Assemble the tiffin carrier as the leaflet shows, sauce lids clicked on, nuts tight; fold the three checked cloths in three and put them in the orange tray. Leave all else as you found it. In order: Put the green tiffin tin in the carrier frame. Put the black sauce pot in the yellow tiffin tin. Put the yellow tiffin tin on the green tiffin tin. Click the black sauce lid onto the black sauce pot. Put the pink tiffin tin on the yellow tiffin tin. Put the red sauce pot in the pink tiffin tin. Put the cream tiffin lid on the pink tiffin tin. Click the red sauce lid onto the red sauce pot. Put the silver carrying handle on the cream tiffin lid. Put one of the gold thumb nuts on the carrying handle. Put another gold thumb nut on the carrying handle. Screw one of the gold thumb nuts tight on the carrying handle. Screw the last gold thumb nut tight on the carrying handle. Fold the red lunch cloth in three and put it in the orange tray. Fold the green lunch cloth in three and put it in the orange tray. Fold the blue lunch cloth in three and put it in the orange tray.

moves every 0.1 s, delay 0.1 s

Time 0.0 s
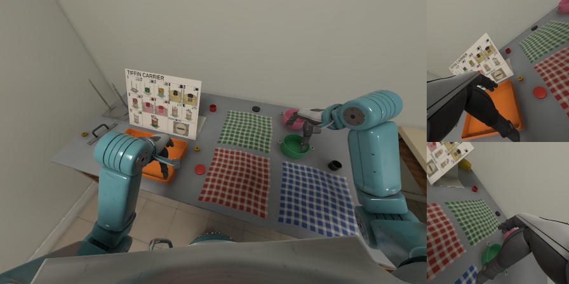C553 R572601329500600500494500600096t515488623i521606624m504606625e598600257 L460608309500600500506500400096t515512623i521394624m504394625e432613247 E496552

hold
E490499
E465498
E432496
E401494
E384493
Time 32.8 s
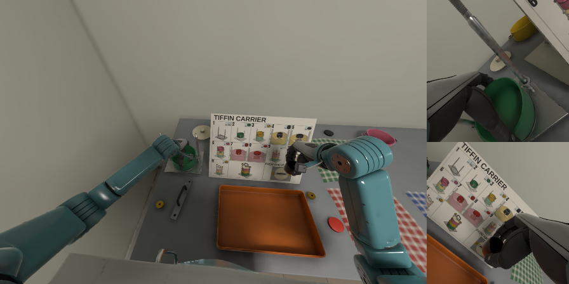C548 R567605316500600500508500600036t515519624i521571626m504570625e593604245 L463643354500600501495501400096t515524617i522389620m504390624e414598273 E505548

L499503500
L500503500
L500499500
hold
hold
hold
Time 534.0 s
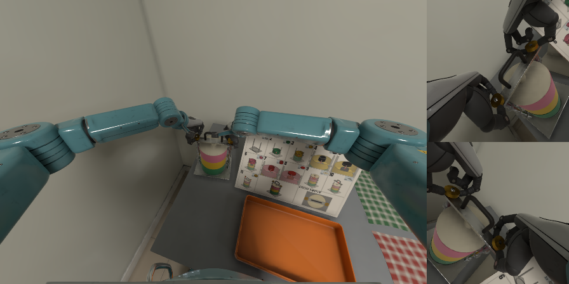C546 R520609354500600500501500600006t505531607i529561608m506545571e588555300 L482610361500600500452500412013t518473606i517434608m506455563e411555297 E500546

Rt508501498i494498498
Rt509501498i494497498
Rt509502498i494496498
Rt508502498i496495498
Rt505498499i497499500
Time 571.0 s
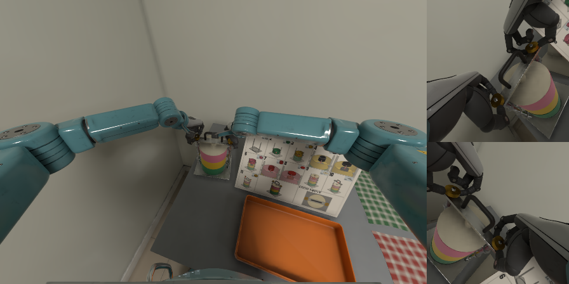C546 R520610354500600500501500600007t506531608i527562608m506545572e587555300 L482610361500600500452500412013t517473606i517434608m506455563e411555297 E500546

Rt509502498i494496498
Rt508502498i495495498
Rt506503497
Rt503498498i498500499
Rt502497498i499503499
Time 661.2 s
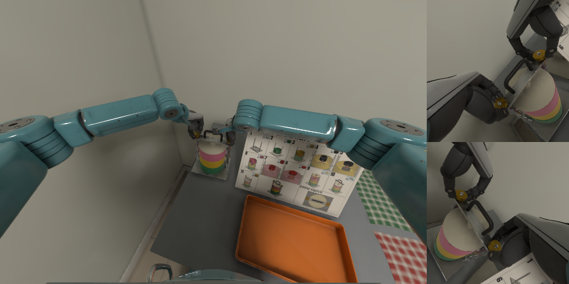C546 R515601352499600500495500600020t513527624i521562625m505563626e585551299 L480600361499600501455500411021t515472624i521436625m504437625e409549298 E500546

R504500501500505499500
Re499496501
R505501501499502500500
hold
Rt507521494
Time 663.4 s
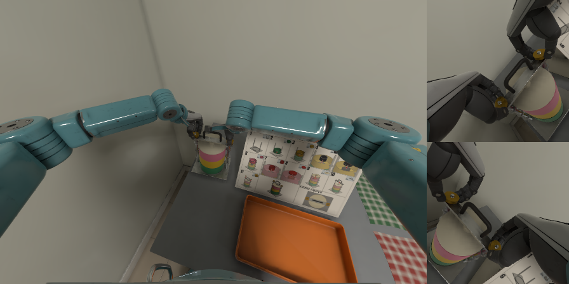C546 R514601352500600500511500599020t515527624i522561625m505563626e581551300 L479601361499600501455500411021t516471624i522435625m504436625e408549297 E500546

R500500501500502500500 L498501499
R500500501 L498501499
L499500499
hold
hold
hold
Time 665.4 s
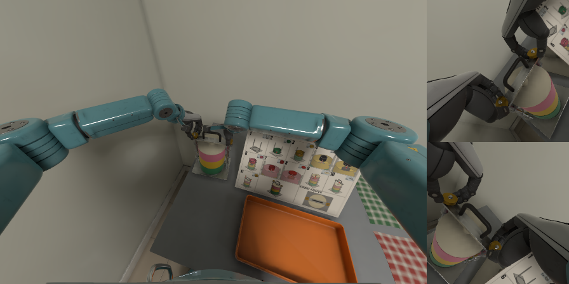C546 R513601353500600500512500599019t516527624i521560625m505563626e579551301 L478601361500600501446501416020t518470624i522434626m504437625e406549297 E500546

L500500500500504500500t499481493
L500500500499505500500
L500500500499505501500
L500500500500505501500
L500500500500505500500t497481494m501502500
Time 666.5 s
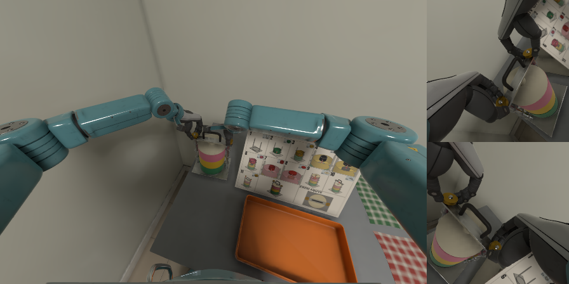C546 R513601353500600500512500599019t517527624i521560625m505563625e579551301 L478601361500600501437500422020t519470624i521433626m504437626e406550297 E500546

L500500500500504500500
L500500499499505500500
L500500499499505501500
L500500499500505501500
L500500499500506500500t494482493
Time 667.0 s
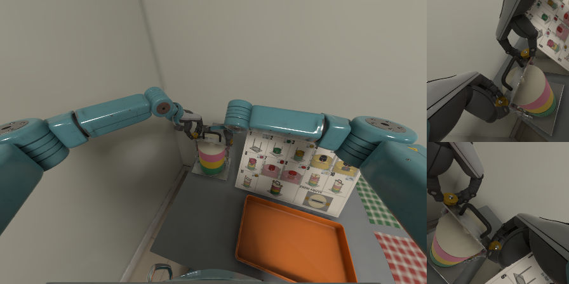C546 R513601353500600500512500599019t517527624i521559625m505563625e579551301 L478601361500600500433500426020t519470624i521433626m504437626e406550297 E500546

Rt504522493i499490497m500491497 L500500499500505500500
hold
hold
Lt493482494i499520493
hold
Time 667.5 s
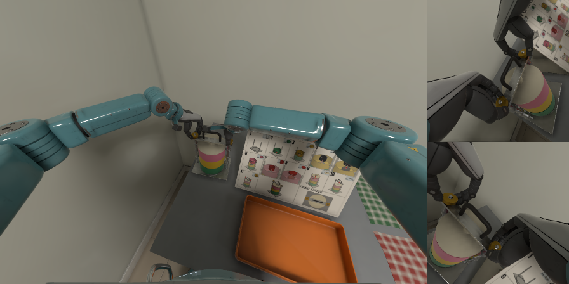C546 R513601353500600500512500599019t517527624i521560625m504562626e579551301 L478601361500600501430500429020t517470624i521433625m504437626e406550297 E500546

hold
L500500500500503500500
L500500500500505500500
L500500500499505500500
L500500500499505500500
L500500499500506500500
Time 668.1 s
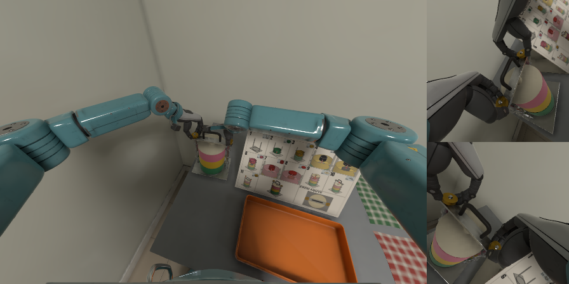C546 R513601353500600500512500599019t517527624i521560625m504562626e579551301 L478601361500600500427500432020t517470624i521433625m504437626e406550297 E500546

L500500499500506500500
hold
Lt493481493
hold
Rt502522493i499490496m500492497
hold
L500500499500502500500
L500500499500504500500
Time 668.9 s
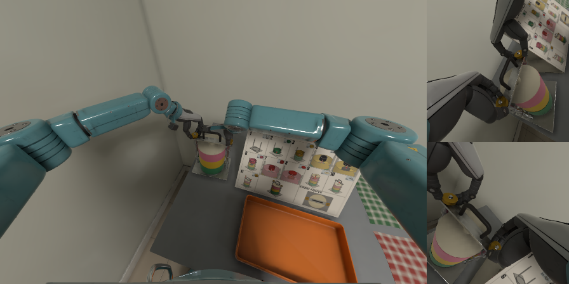C546 R513601353500600500512500599019t517527624i521559625m504562626e579551301 L478601361500600500423500436020t516470624i521433625m504437626e407550297 E500546

L500500499500506500500
L500500499500506500500
L500500499500506500500t492482494m501502499
L500500499499506501500
L500500499499505501500
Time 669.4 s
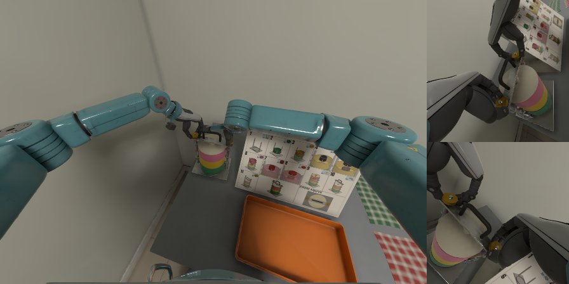C546 R513601353500600500512500599019t517527624i521559625m504562626e579551301 L478601361500600501418501443020t516470624i521433625m504437626e407551297 E500546

hold
hold
R500500501500502500500
R500500501500504500500
R500500501500505500500
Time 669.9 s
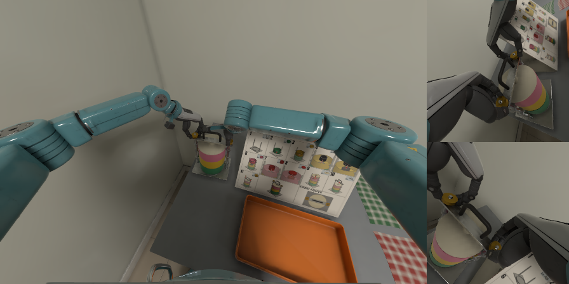C546 R513601353500600500513500599019t516527624i521559625m504562626e579551301 L478601361499600500417500445020t517470624i521433625m504437625e408551297 E500546

R500500501500505500500
R501500501500506500500
R501500501500505500500
R501500501500503500500 L500500499
R501500501500502500500
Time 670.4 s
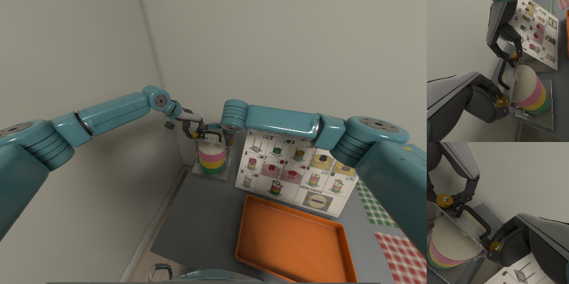C546 R513601353500600500521500598019t515526624i521559625m504563626e577551301 L478601361499600500417500445020t516470624i521433625m504437626e408551297 E500546

hold
hold
R501500501500503500500
R501500501500505500500
R501500501500505500500
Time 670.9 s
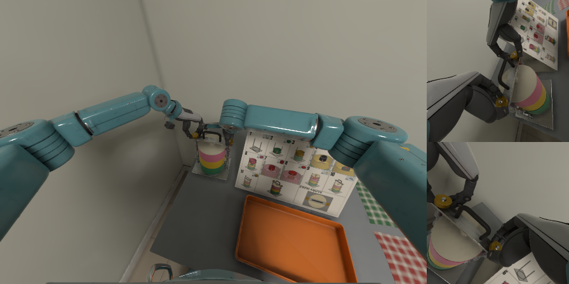C546 R513601353500600499525501597019t514526624i521559625m504563626e576551302 L478601361499600500417500445020t516470624i521433625m504437626e408551297 E500546

R501500501500505500500
R501500501500506500500
R501500501500506500500t506523493i499492497
hold
hold
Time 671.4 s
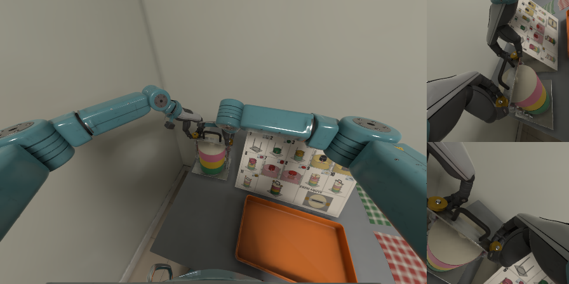C546 R513601353500600499532501595020t513526624i521559625m504563626e574552302 L478601361500600500417500445020t516470624i521433625m504437626e408551297 E500546

R502500501500503500500
R502500501500505500500 Lt491482493m501503498
R501500501500506500500
R501500501501506500500t509523492m500490496
R502500501501506500500 L499500499500501500500
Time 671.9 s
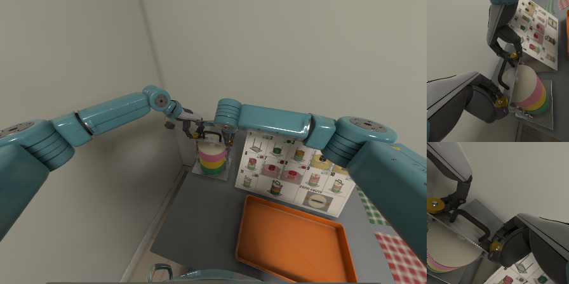C546 R513601353500600499536501593020t512526624i521558624m504564626e573552302 L478601361500600500417500445020t516470624i521433626m504437625e408551297 E500546

R502500501500506500500e496497502
Le499497501
hold
Rt511524493i499494498
hold
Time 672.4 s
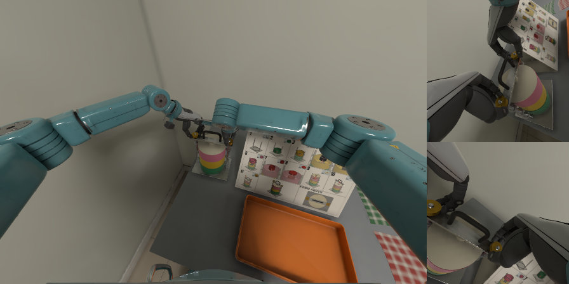C546 R513601353499600500541501591020t512526624i521558624m504563626e572551302 L478601361500600500417500445020t516470624i521432626m504436625e407550297 E500546

hold
R502499501500504500500
R502499502500506500500
R502500502500506500500 Lt492484494i499521493m502505499
R502500501500506500500
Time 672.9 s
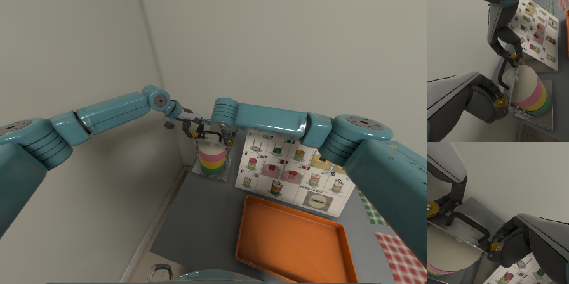C546 R513601353499600499544501590020t513525624i521558624m504563626e571551303 L478601361500600501417500445020t515469624i521432626m504436625e407550297 E500546

R502499501500506499500t511525492
R501499501501506499500
R502500501501505500500
R502500501t507524492i500492497m500488496
Rt499518494i500492498m501487496
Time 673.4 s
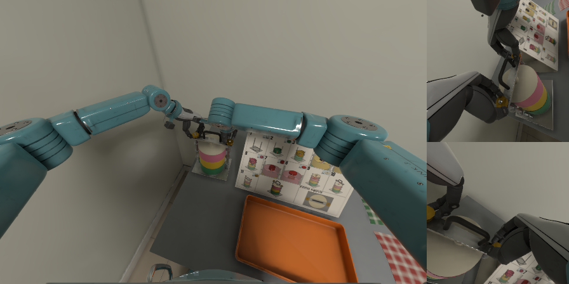C546 R513601353500600500551500586006t525537621i520555624m504561625e569552303 L478601361500600500417500445020t516470624i522433626m504436626e407550297 E500546

Rt493506498i500492497m501493498
Rt492503500i500492497
Rt493505499i500491497
Rt494506498
Rt494509497i499489496m500495499
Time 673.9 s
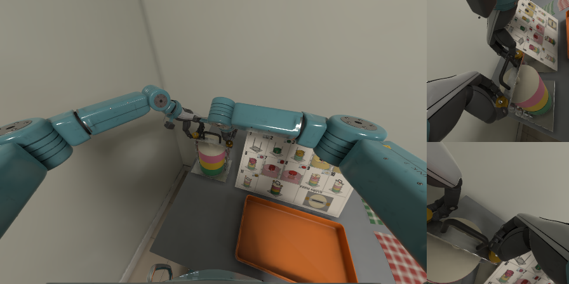C546 R513601353500600500551500586000t524543620i521553624m505553623e568552303 L478601361500600500417500445021t515470624i522433626m504436626e407550297 E500546

R501499499t494510497
R501497500
R501493500t494511496i499489495m500496498
R501488500t494512495i499488495m500495498
R500481499t495508497i499489496m500498499 Lt497491497i499511497m500502499
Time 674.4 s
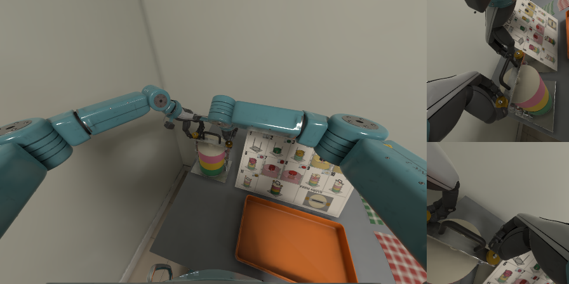C546 R514598353500600500552500586000t522544621i521553624m505548622e569550303 L478601361500600500417500445021t514470624i522433625m504436626e407550297 E500546

R499473499t496510496i499487495m500499500 Lt501500500i500499500m500500501
R499470493500498500500t496507497i499490496m500502501 Lt500501500m500499500
R499472484500495500500t495494501i500503499m499513503e508482501 Lt500501500i500498500m500498500
R499482474500492500500t494479503i500515500m499524503e513479500 Lt499502500i500499500m500497500
R498493466500488500500t494475503i500521501m500520502e518479498 Lt499503500i500498500m500497500
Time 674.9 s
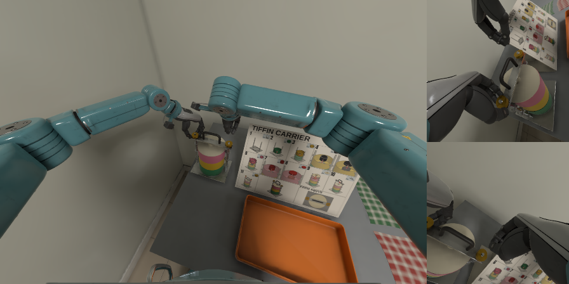C546 R514585348500600500547500588000t519541622i521554624m504554624e571545304 L477601361500600500416500445025t515472624i523430626m504435626e407550297 E500546

R499502460499485500500i500519501m500515501e520486496 Lt499509500i499493499m501489499
R500506458499484500500m500509500e519495495 Lt500509500i499491499m501488499
R502511458499485500500i500504500e517503495 L501496500i499495500m500492500
R505516459499486499500m500503500 L500490500i499500500m500498500
R508520462499486500500 L499481500
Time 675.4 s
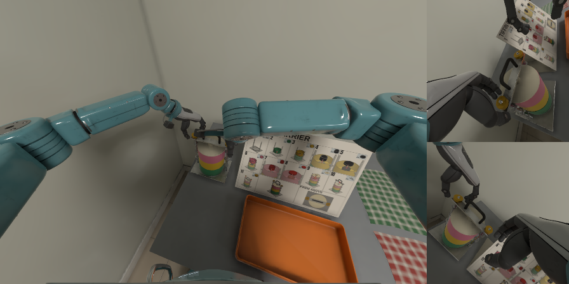C546 R514588327500600500523500597042t515518624i521575625m504575625e581539302 L478600361500600500416500445044t515481624i522422625m505423625e407550297 E500546

R510522465499485500500 L499472500t500501501m500501500
R515524469499486500500 L497470496500498500500
R522524476500488500500 L493474489500495500500
R526522484500491500500 L490482482500491500500
R528519491499493500500 L490491479500487500500e478490488
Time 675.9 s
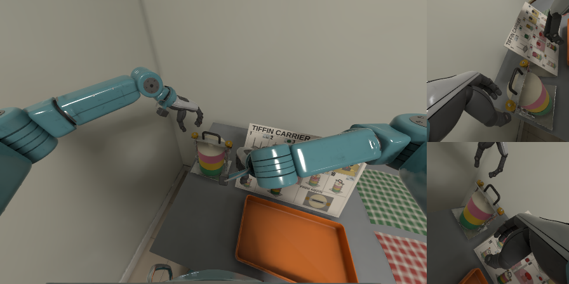C546 R522600311500600500499500600043t515518624i521575625m504576625e594546296 L475586358500600501419500441044t515483625i521424625m504424625e404544296 E500546

R526515497499495500500 L490498476499485500500e478492487
R521511500500497500500 L489501474499485500500e480495487
R513507500500498500500 L487503473499484500500
L487502473500484500500
L488504472500484500500
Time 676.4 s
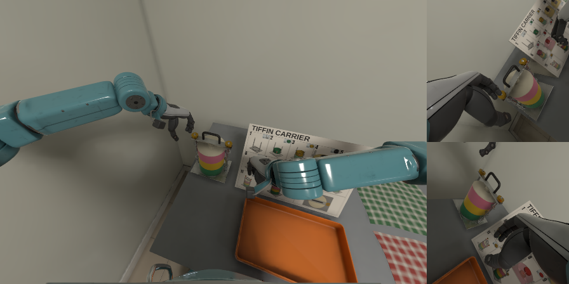C546 R532606310500600500491500600043t515518624i521575625m504576625e608548285 L469586343499600501440500420044t515482625i521424625m504424625e390541288 E500546

L489506472499484500500
L490509472499484499500
L490511472499484500500
L490513472499484500500
L490514472500483500500
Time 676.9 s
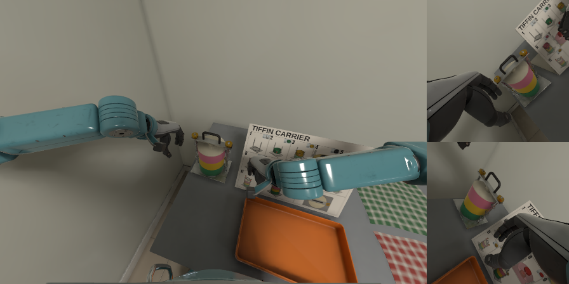C546 R533606310500600500491500600043t515518624i521575625m504576625e608548285 L464590329500600500463500407044t515482625i521424625m504424625e385543283 E500546

L491514475500484500500e495507495
L492513477500486500500e498506497
L494510482499489500500e500504499
L495507486499492500500
L497505492500496501500
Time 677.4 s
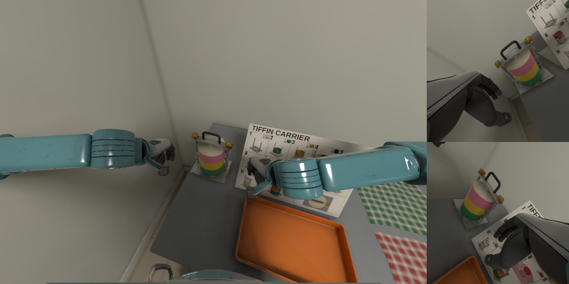C546 R533606310500600500491500600043t515518624i521575625m504576625e608548285 L459596318500600500488500401044t515482625i521424625m504424625e383547281 E500546

L499503497500498501500
hold
L500500500
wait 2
B499497499
B497491497
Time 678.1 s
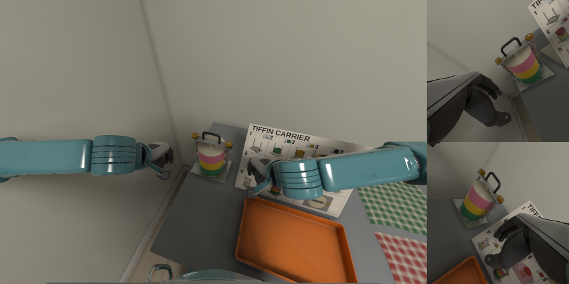C546 R532606310500600500491500600043t515518624i521575625m504576625e608548285 L459597316500600500491500400044t515482625i521424625m504424625e384547281 E500546

B494484495
B492477493
B489471491
B487466489
B485461488
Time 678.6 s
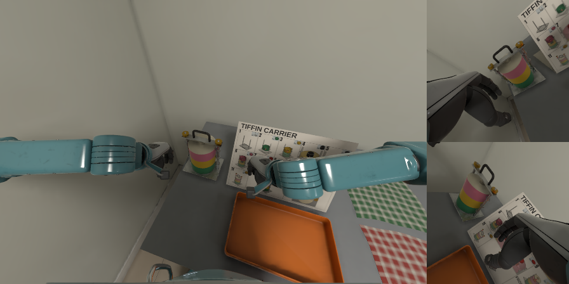C546 R537608314500600500492500600043t515518624i521575625m504576625e614550287 L463600320500600500490500401044t515482625i521424625m504424625e390550285 E500546

B484456486
B482451485
B480447483
B478443482
B477440481
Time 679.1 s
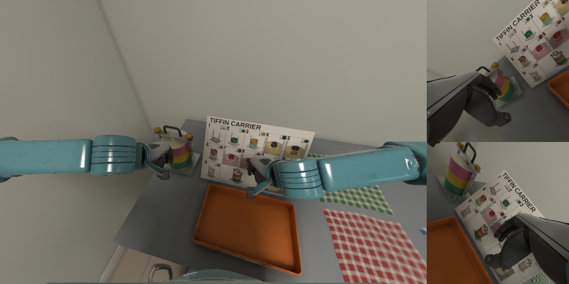C546 R538610306500600500493500600043t515518624i521575625m504576625e617552278 L464602313500600500489500401044t515482625i521424625m504424625e392552278 E500546

B476438481
B476436480
B475434479
B475434479
B475434479
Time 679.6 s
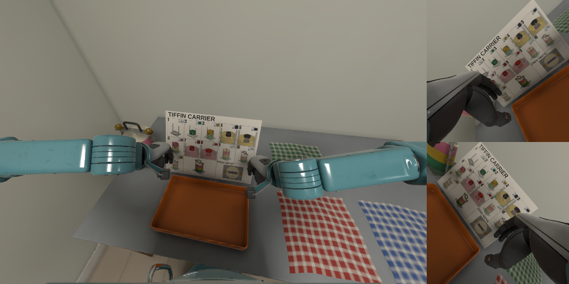C546 R545606306500600500494500600043t515518624i521575625m504576625e624548278 L471597314500600500488500401044t515482625i521424625m504424625e399547280 E500546

B475434479
B475435480
B476438480
B477440481
B478443482
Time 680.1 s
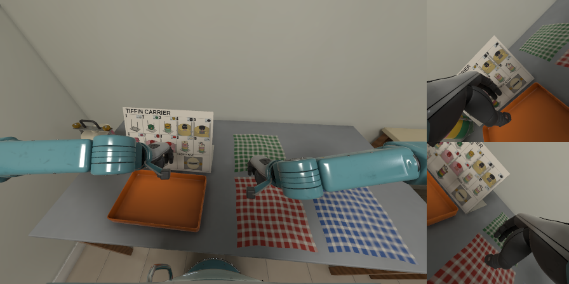C545 R539606311500600500493500600043t515518624i521575625m504576625e614548285 L465597318499600500489500401044t515482625i521424625m504424625e389547284 E500546

B480447483
B482451484
B483455486
B485460488
B487465489
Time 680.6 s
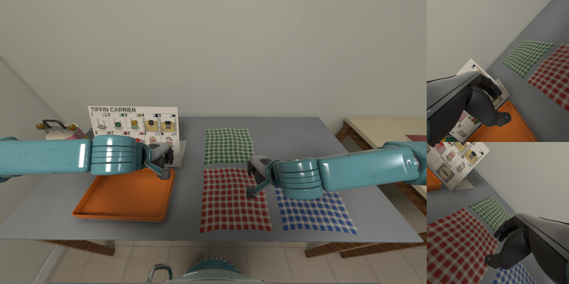C546 R537609311500600500492500600043t515518624i521575625m504576625e612551285 L463600317500600500490500401044t515482625i521424625m504424625e387550282 E500546

B490471491
B492477493
B494484495
B496490497
hold
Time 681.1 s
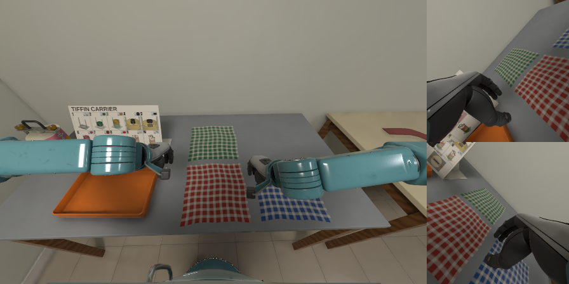C545 R536608310500600500492500600043t515518624i521575625m504576625e611550285 L462599316499600500490500400044t515482625i521424625m504424625e387550281 E500546

hold
hold
E500506
E500522
E500537
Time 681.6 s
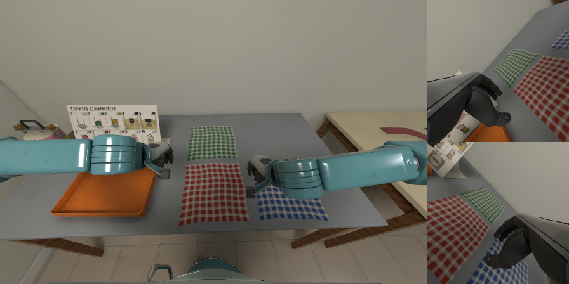C546 R536611308500600500491500600043t515518624i521575625m504576625e611553284 L462602314500600500491500400044t515482625i521424625m504424625e387552278 E500547

E500537
hold
hold
hold
hold
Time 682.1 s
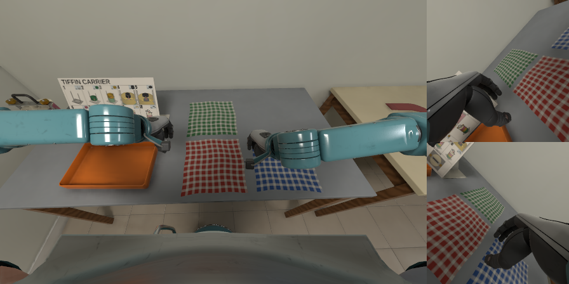C554 R538607310500600500492500600043t515518624i521575625m504576625e614549285 L465598317500600500490500401044t515482625i521424625m504424625e389548282 E500555

hold
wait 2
R499504504 L502505502
R498509508 L503512505500499500500
R497515513500501500500 L506520509500498500500
R496520518 L508525512500497500500
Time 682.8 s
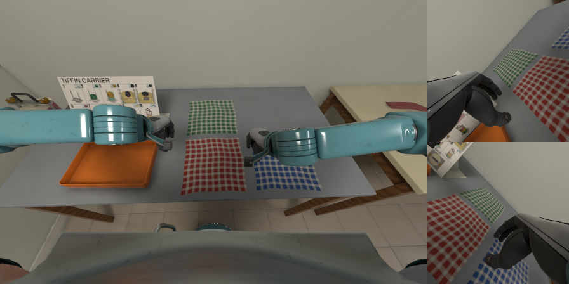C555 R538609312500600500492500600043t515518624i521575625m504576625e613550286 L465600318500600500490500400044t515482625i521424625m504424625e390550283 E500555

R496524522500501500500 L510531514500496500500
R495527525 L510535516500496500500
R494528526501501500500e487511507 L511537517501496500500e517518508
R494529526501501500500e486511507 L511537517501497499500e518517508
R494528526501502500500e485512507 L511536516500497499500
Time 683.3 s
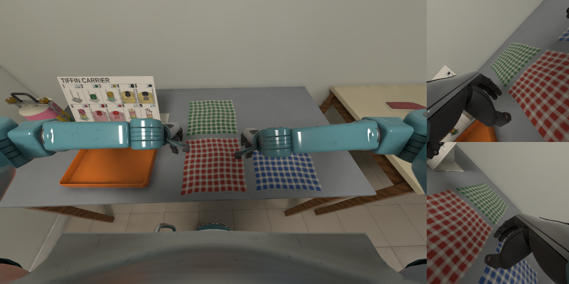C555 R535622324500600499494501600043t515518624i521575625m504576625e608556288 L470617326499600500497500400044t515482625i521424625m504424625e398559287 E500555

R495529525e484513506 L511537516500496500500
R495530523 L510537515501496500500
R496533518 L508538513501497500500
R498532512 L504535509
R499529506 L502531505
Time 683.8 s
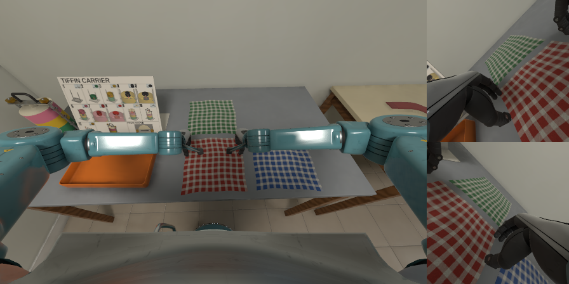C555 R533638336500600500496500600043t515518624i521575625m504576625e600563291 L476637334500600500503500400044t515482625i521424625m504424625e408569290 E500555

R500522503 L500524502
R500516501 L500517501
R500508501 L500509501
R500503500
hold
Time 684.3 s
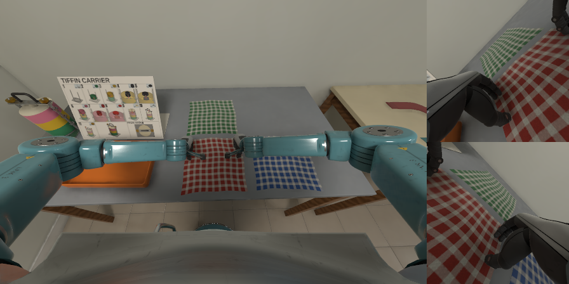C555 R533648338500600500496500600043t515518624i521575625m504576625e596569290 L476648336500600500503500400044t515482625i521424625m504424625e412575288 E500555

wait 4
L501500500
Le501497503
hold
L500499500
hold
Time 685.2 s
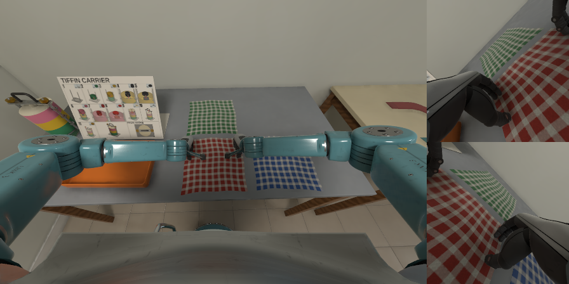C555 R533648338500600500496500600043t515518624i521575625m504576625e596569290 L476648336500600500503500400044t515482625i521424625m504424625e412574289 E500555

hold
R500501500500501500500 L500501500
R500502500 L500502500
R500502500e498498502 L500503500
R500502500 L499503500
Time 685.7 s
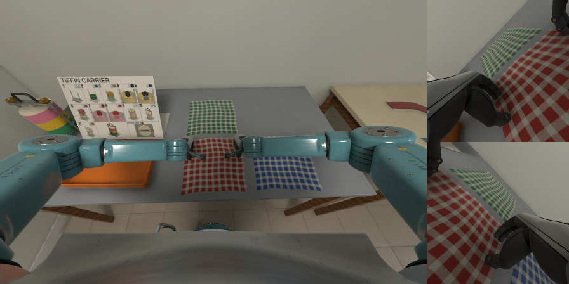C555 R533649338500600500497500600043t515518624i521575625m504576625e596569290 L476648336500600500504500400044t515482625i521424625m504424625e412574289 E500555

R500502500 L499503500
R500504500 L500503500
R500503500 L500503500
R500503500 L500503500
R500503500
